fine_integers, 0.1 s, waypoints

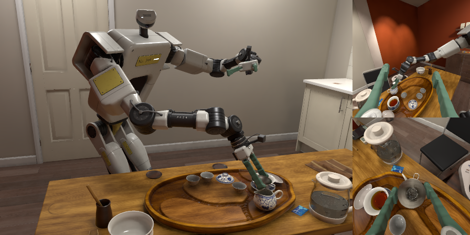R 834 -218 146, 58 6 -81, 10 -99 0, 74. L 603 158 516, 4 -100 -7, -97 -2 -25, 124. Camera 1026 -1272 711, -46 84 -30, 87 49 2
83423,-21847,14612,-29572,-1518,-9505,7425,60301,15831,51613,11612,-14320,13822,12400

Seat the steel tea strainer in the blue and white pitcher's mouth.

85703,-21586,12296,-29542,-1723,-9588,6232,60266,15847,51629,11632,-14311,13804,12400
